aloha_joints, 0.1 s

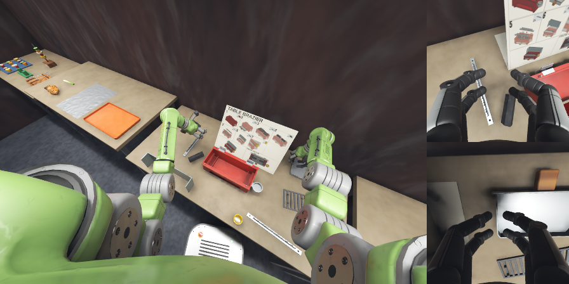R joints 22 33 32 14 28 -94 115, 593 -408 41, 0 0 -100, -34 -94 0, 17, tips 18 -17 147, 18 17 146, -18 17 146, -18 -17 146. L joints 12 -4 57 50 57 -98 69, 633 193 160, 44 -38 -82, -65 -76 1, 43, tips 19 30 146, 18 -29 147, -18 -29 147, -18 29 147. Torso joints 802. Base. Camera 106 13 819, 57 11 -81, 18 -98 0
[0.202, -0.070, 1.002, 0.881, 1.001, -1.707, 1.210, 0.34, 0.019, 0.030, 0.146, 0.018, -0.029, 0.147, -0.018, -0.029, 0.147, -0.018, 0.029, 0.147, 0.391, 0.571, 0.566, 0.239, 0.495, -1.639, 2.015, 0.14, 0.018, -0.017, 0.147, 0.018, 0.017, 0.146, -0.018, 0.017, 0.146, -0.018, -0.017, 0.146, 0.802, 0.000, 0.000, 0.000]

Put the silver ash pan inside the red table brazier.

[0.202, -0.081, 1.033, 0.859, 1.000, -1.706, 1.208, 0.34, 0.019, 0.030, 0.146, 0.018, -0.029, 0.147, -0.018, -0.029, 0.147, -0.018, 0.029, 0.147, 0.387, 0.616, 0.473, 0.241, 0.470, -1.580, 1.994, 0.14, 0.018, -0.017, 0.146, 0.018, 0.017, 0.147, -0.018, 0.017, 0.146, -0.018, -0.017, 0.146, 0.799, 0.000, 0.000, 0.000]
